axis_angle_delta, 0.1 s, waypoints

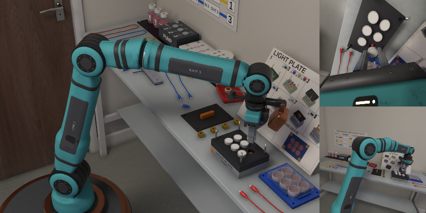R 630 -424 120, 0 0 -100, 66 75 0, 28. Base. Camera -118 -1504 1110, 30 77 -56, 93 -37 -2

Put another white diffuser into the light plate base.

position: 0.0 -0.5 -2.1; rotation: 0.02 0.02 1.00 2.5; gripper: 0.0
base: 0.0 -0.1 0.0
